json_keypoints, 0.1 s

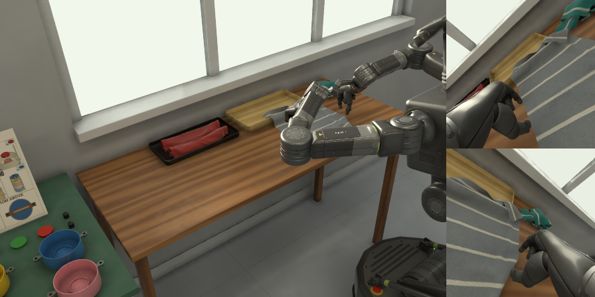R 511 -15 59, 0 0 -100, 94 -33 0, 24, tips 15 19 124, 15 74 125, 6 43 74, -10 40 66, -22 39 60. L 523 232 58, 1 0 -100, -100 5 -1, 25, tips 15 -19 124, 15 -74 125, 6 -44 74, -10 -40 66, -21 -39 59. Base. Camera -542 1259 937, 71 -44 -55, -56 -82 -6
{"right": {"points": [510.5, -14.9, 178.9, 490.1, -7.7, 58.8, 531.8, -22.5, 59.0], "thumb": [15.1, 19.5, 124.1], "index": [15.3, 74.2, 125.3], "middle": [6.2, 43.4, 74.2], "ring": [-9.9, 40.2, 66.0], "little": [-21.5, 39.1, 60.0]}, "left": {"points": [521.6, 232.4, 177.7, 500.3, 233.1, 57.4, 545.1, 231.0, 57.9], "thumb": [15.2, -19.1, 124.0], "index": [15.2, -74.3, 125.0], "middle": [6.4, -43.6, 74.5], "ring": [-9.7, -40.2, 65.8], "little": [-21.3, -38.7, 59.2]}, "base": [0.0, 0.0, 0.000]}

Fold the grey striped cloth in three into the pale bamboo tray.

{"right": {"points": [510.1, -13.1, 155.9, 489.1, -5.3, 35.8, 531.8, -21.6, 36.0], "thumb": [15.1, 18.3, 124.3], "index": [15.2, 74.9, 125.5], "middle": [5.5, 43.5, 74.1], "ring": [-9.9, 40.2, 66.4], "little": [-21.3, 39.1, 60.4]}, "left": {"points": [521.6, 232.2, 155.4, 499.7, 232.9, 35.2, 545.6, 230.7, 35.6], "thumb": [15.3, -18.3, 123.9], "index": [15.1, -74.9, 124.9], "middle": [6.4, -43.7, 74.9], "ring": [-9.7, -40.1, 65.8], "little": [-21.1, -38.7, 59.3]}, "base": [0.0, 0.1, 0.000]}
